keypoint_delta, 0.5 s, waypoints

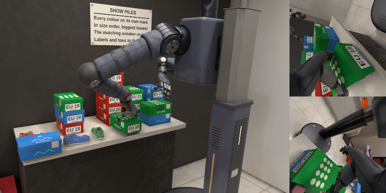R 106 324 1402, -39 91 -14, 51 9 -86, 96, tips 15 -26 115, 21 119 116, 4 119 117, -12 120 113, -28 114 95. L -92 444 1264, -44 82 37, -75 -10 -66, 96, tips 14 18 119, 20 -109 121, 5 -106 125, -11 -105 122, -28 -103 103. Base. Camera 508, 1 23 97, 100 -4 0

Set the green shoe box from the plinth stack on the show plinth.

R500500500t500500500i500500500m500500500l499502498 L500508497503500504498499497t500495502i500504502m499506501r500506501 B500500500
